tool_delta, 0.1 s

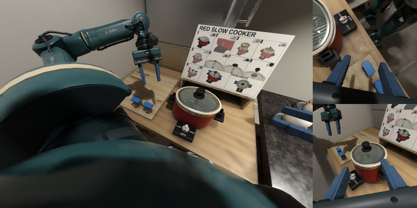R 329 224 153, -51 31 80, 84 0 54, 60. L -21 275 384, 19 86 -48, -96 5 -28, 55. Base. Head 50 49. Camera 503, 0 75 66, 100 0 0

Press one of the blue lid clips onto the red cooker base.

R500500500 L487519505507507485500 B500500500
